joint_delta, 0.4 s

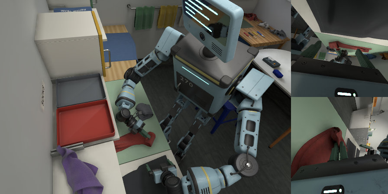R joints 55 29 -54 86 102 -67 5, 411 -30 36, -27 83 -49, -20 44 87, 5. L joints 87 34 -83 68 123 -76 -97, 502 134 79, -36 -66 -67, 88 -48 0, 110. Torso joints 443. Base. Camera 854 272 1012, -51 -42 -75, -72 69 10

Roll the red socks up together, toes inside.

R506503494503485500506515 B500500500
